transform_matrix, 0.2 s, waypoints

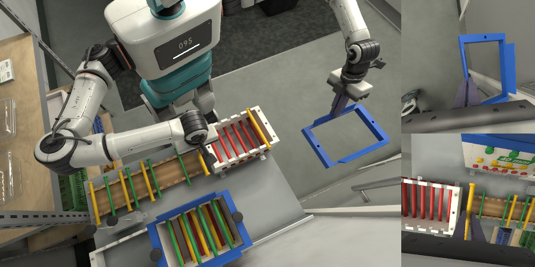R 391 -134 197, -4 1 -100, -20 -98 0, 12. L 567 398 178, 34 -7 -94, 92 -19 34, 5. Base. Camera 589 -220 912, -33 18 -93, 56 82 -4
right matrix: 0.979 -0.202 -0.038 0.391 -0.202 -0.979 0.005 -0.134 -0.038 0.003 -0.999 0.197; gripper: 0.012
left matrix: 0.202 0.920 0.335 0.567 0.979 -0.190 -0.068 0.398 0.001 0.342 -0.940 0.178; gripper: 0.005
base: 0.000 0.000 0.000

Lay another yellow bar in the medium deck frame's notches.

right matrix: 0.980 -0.201 0.007 0.404 -0.201 -0.980 0.008 -0.039 0.006 -0.010 -1.000 0.223; gripper: 0.000
left matrix: 0.211 0.918 0.335 0.567 0.978 -0.198 -0.072 0.399 0.000 0.343 -0.939 0.179; gripper: 0.000
